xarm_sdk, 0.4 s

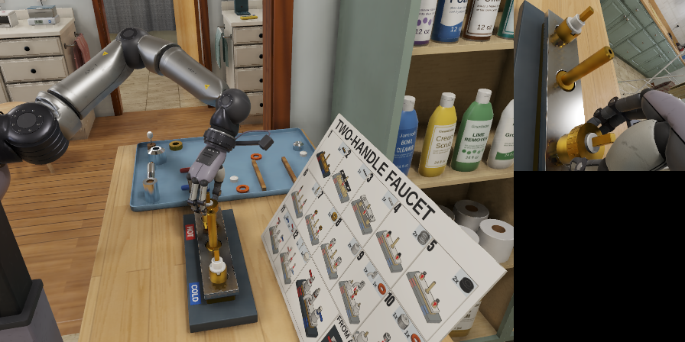R -65 -479 966, 1 8 -100, -74 67 5, 30, tips 12 16 104, 20 59 105, 5 59 106, -8 36 47. Base. Camera -753 -448 1438, 85 -16 -50, -19 -98 -1
arm.set_servo_cartesian([-64.9, -479.4, 966.2, 177.4, 3.8, -132.4])
arm.set_gripper_position(318)
arm.move_thumb(12.3, 16.3, 104.2)
arm.move_index(20.0, 59.5, 105.2)
arm.move_middle(5.5, 58.7, 105.7)
arm.move_ring(-8.3, 36.2, 47.0)
base.move(0.0, 0.0, 0.0)

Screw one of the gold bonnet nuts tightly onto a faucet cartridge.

arm.set_servo_cartesian([-63.3, -479.4, 965.5, 177.3, 3.8, -153.0])
arm.set_gripper_position(164)
arm.move_thumb(13.8, 35.9, 99.2)
arm.move_index(18.7, 48.7, 102.0)
arm.move_middle(4.9, 47.9, 101.1)
arm.move_ring(-8.3, 35.4, 47.7)
